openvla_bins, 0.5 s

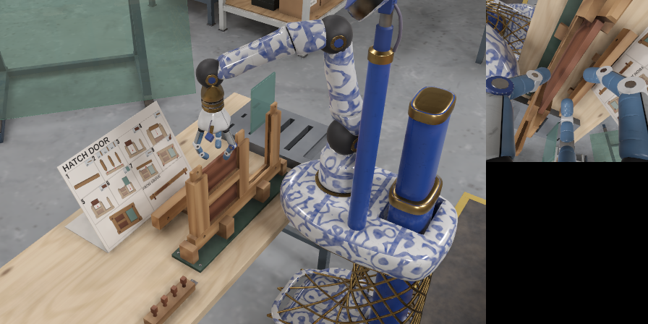R -74 -30 1657, 4 78 63, -82 -34 47, 47, tips 0 -32 146, 27 16 146, -27 16 146. Base. Camera 1286, 0 -78 -63

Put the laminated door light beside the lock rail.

146 56 154 138 116 142 85 128 128 128 128 128 128 128 128 128 128 128 128
